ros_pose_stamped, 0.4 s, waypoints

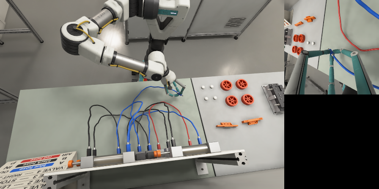R 430 126 65, 19 59 -79, -24 -75 -62, 8, tips 0 -11 196, 8 5 198, -8 5 198. Base. Camera 797 -125 904, -38 3 -93, -6 100 6
pose: {position: {x: 0.4297, y: 0.1257, z: 0.0650}, orientation: {x: -0.933, y: 0.147, z: -0.050, w: 0.324}}
gripper: {position: 0.0076}
thumb: {thumb_x: 0.0000, thumb_y: -0.0111, thumb_z: 0.1956}
index: {index_x: 0.0082, index_y: 0.0052, index_z: 0.1983}
middle: {middle_x: -0.0084, middle_y: 0.0050, middle_z: 0.1985}
base: {forward: 0.0000, left: 0.0000, turn_left: 0.000}

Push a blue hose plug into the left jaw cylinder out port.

pose: {position: {x: 0.4424, y: 0.1304, z: 0.0933}, orientation: {x: -0.921, y: 0.185, z: -0.073, w: 0.334}}
gripper: {position: 0.0573}
thumb: {thumb_x: 0.0000, thumb_y: 0.0167, thumb_z: 0.1838}
index: {index_x: -0.0398, index_y: -0.0188, index_z: 0.1673}
middle: {middle_x: 0.0406, middle_y: -0.0190, middle_z: 0.1665}
base: {forward: -0.0001, left: 0.0000, turn_left: 0.000}
